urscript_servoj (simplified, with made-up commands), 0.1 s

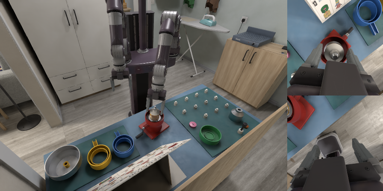R joints 12 -12 37 127 0 19 0, 310 -245 211, 14 -3 -99, -21 -98 0, 94. L joints -34 32 29 82 -2 13 2, 498 -101 155, 35 -22 -91, -55 -84 0, 70. Torso joints 709. Base. Camera 1025 -317 740, -74 21 -64, 29 96 -1
right: servoj([0.2172, -0.2055, 0.6460, 2.2206, -0.0017, 0.3351, -0.0063])
right: rq_move(0)
left: servoj([-0.5863, 0.5627, 0.4994, 1.4303, -0.0280, 0.2213, 0.0292])
left: rq_move(65)
set_torso([0.709])
set_base([0.000, 0.000, 0.0000])

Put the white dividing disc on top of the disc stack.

set_base([0.000, 0.000, -0.0002])
